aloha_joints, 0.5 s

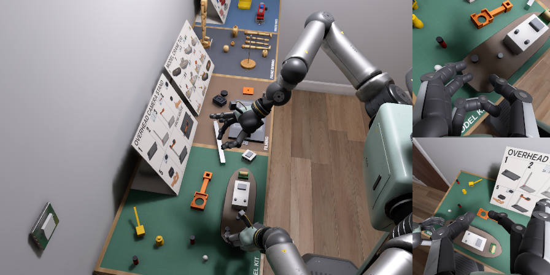R joints 121 45 -102 127 -61 -15 -123, 572 -93 326, 65 30 -70, 42 -91 0, 24, tips 0 -22 144, 23 99 132, 0 20 146, -23 102 129. L joints 100 53 -126 131 -25 -26 -163, 477 98 91, 42 -47 -78, -69 -72 6, 28, tips 0 23 144, 23 -35 146, 0 -23 146, -23 22 98. Torso joints 718. Base. Camera 491 733 1188, 11 -69 -72, -98 -17 1
[1.751, 0.931, -2.201, 2.289, -0.439, -0.450, -2.850, 0.22, 0.000, 0.023, 0.144, 0.023, -0.035, 0.146, 0.000, -0.023, 0.146, -0.023, 0.022, 0.098, 2.105, 0.785, -1.775, 2.216, -1.063, -0.270, -2.140, 0.19, 0.000, -0.022, 0.144, 0.023, 0.099, 0.132, 0.000, 0.020, 0.146, -0.023, 0.102, 0.129, 0.718, 0.000, 0.000, 0.000]

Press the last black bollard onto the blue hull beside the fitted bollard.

[1.697, 0.907, -2.215, 2.250, -0.403, -0.471, -2.894, 0.25, 0.000, 0.026, 0.145, 0.023, -0.035, 0.146, 0.000, -0.023, 0.146, -0.023, 0.022, 0.097, 2.100, 0.782, -1.778, 2.204, -1.058, -0.269, -2.149, 0.19, 0.000, -0.022, 0.145, 0.023, 0.103, 0.129, 0.000, 0.020, 0.146, -0.023, 0.102, 0.130, 0.718, 0.000, 0.000, 0.000]
